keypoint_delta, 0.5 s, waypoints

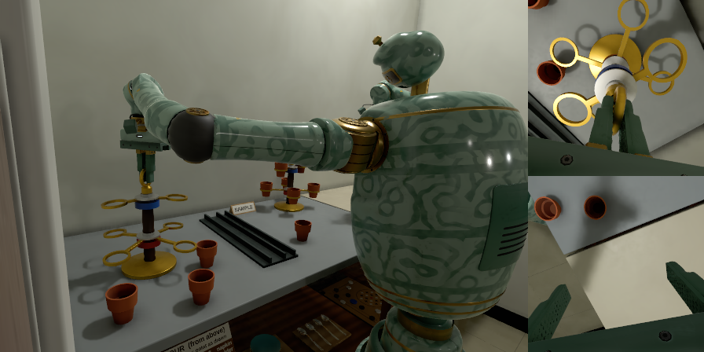R 466 91 1202, 0 100 1, -50 -1 87, 110. L -294 162 729, -1 100 0, -98 -1 21, 9. Base. Camera 408, 1 20 98, 100 -4 0

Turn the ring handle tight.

R500500500 L500501501526499512476499485 B500500500
